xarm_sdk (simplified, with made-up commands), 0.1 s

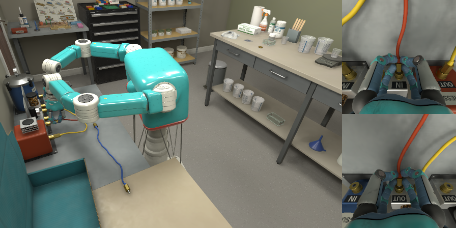R 560 -167 49, 21 5 -98, 54 83 16, 13, tips 0 -9 121, 12 0 122, 0 17 122, -15 0 121. L 532 12 51, 13 3 -99, -81 57 -8, 13, tips 0 11 122, 11 0 122, 0 -16 122, -16 0 122. Base. Camera 352 1062 768, -31 -75 -58, -93 35 5
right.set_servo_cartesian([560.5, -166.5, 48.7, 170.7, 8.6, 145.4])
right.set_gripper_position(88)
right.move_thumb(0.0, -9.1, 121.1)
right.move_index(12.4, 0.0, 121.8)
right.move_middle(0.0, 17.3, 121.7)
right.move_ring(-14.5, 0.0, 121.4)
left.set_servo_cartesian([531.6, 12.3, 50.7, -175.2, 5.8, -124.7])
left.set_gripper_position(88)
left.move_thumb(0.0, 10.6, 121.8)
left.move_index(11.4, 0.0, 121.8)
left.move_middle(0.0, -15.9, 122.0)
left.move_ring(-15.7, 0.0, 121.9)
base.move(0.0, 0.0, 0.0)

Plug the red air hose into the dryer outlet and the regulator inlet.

right.set_servo_cartesian([567.7, -165.8, 49.3, 170.5, 8.8, 145.2])
right.set_gripper_position(0)
right.move_thumb(0.0, 20.3, 95.9)
right.move_index(-27.6, 0.0, 81.3)
right.move_middle(0.0, -23.7, 84.2)
right.move_ring(24.6, 0.0, 84.2)
left.set_servo_cartesian([538.6, 13.8, 50.7, -175.0, 5.9, -124.5])
left.set_gripper_position(0)
left.move_thumb(0.0, -19.5, 95.6)
left.move_index(-28.3, 0.0, 80.5)
left.move_middle(0.0, 25.5, 81.9)
left.move_ring(24.8, 0.0, 83.1)
base.move(0.2, 0.0, 0.0)
